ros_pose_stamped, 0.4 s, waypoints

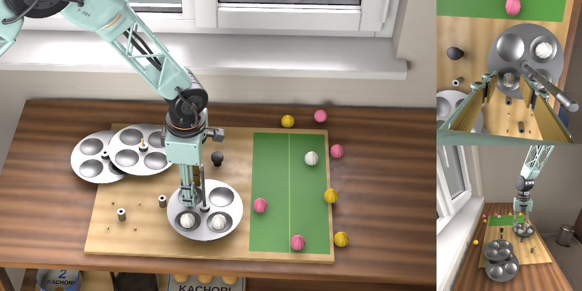R 454 -671 82, 0 0 -100, -100 8 0, 54. Base. Camera -662 -857 1509, 66 7 -75, 8 -100 -2
pose: {position: {x: 0.4538, y: -0.6709, z: 0.0823}, orientation: {x: -0.680, y: 0.733, z: -0.002, w: 0.001}}
gripper: {position: 0.0544}
base: {forward: 0.0000, left: 0.0000, turn_left: 0.000}

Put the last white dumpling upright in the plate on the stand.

pose: {position: {x: 0.4733, y: -0.6678, z: 0.1261}, orientation: {x: -0.684, y: 0.730, z: 0.002, w: 0.000}}
